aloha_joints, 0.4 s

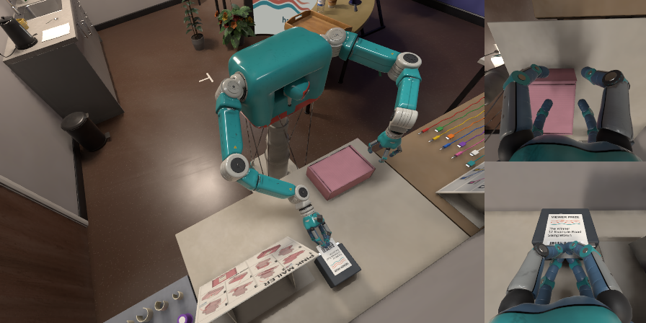R joints 60 41 -87 78 -9 -52 -115, 667 -253 80, 93 -7 -37, -32 -69 -65, 1, tips 0 -7 122, 8 0 124, 0 7 123, -7 0 124. L joints 72 44 -68 87 82 -87 -83, 508 191 150, 1 -1 -100, 76 65 0, 66, tips 0 40 123, 40 0 123, 0 -40 123, -40 0 123. Torso joints 473. Base. Camera 765 -564 1035, -53 21 -82, 51 85 -11
[1.257, 0.774, -1.179, 1.526, 1.428, -1.526, -1.457, 0.53, 0.000, 0.040, 0.123, 0.040, 0.000, 0.123, 0.000, -0.040, 0.123, -0.040, 0.000, 0.123, 1.053, 0.722, -1.521, 1.366, -0.159, -0.907, -2.003, 0.01, 0.000, -0.007, 0.122, 0.008, 0.000, 0.124, 0.000, 0.007, 0.123, -0.007, 0.000, 0.124, 0.473, 0.000, 0.000, 0.000]

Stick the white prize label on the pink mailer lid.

[1.285, 0.654, -1.200, 1.467, 1.329, -1.476, -1.384, 0.53, 0.000, 0.040, 0.124, 0.040, 0.000, 0.123, 0.000, -0.041, 0.123, -0.041, 0.000, 0.123, 1.145, 0.754, -1.543, 1.380, 0.112, -0.856, -2.152, 0.00, 0.000, -0.001, 0.119, -0.006, 0.000, 0.116, 0.000, -0.003, 0.116, 0.006, 0.000, 0.116, 0.473, 0.000, 0.000, 0.000]
